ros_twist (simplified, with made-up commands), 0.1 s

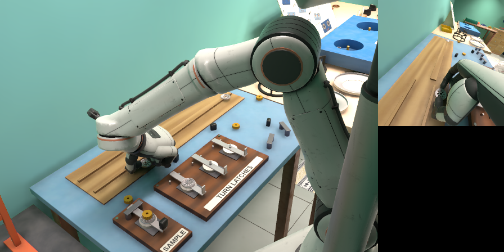R 556 253 7, 31 10 -94, 31 -95 0, 15, tips 24 39 155, 25 90 156, 9 62 91, -14 58 82, -31 59 74. Base. Camera -288 490 736, 75 -34 -57, -44 -90 -4

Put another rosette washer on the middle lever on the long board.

twist: {linear: {x: -0.024, y: -0.030, z: 0.112}, angular: {x: 0.00, y: 0.00, z: 0.00}}
gripper: {position: 0.001}
thumb: {thumb_x: 0.000, thumb_y: 0.000, thumb_z: 0.000}
index: {index_x: 0.000, index_y: 0.000, index_z: 0.000}
middle: {middle_x: 0.000, middle_y: 0.000, middle_z: 0.000}
ring: {ring_x: 0.000, ring_y: 0.000, ring_z: 0.000}
little: {little_x: 0.000, little_y: 0.000, little_z: 0.000}
cmd_vel: {linear: {x: 0.000, y: 0.000}, angular: {z: 0.00}}
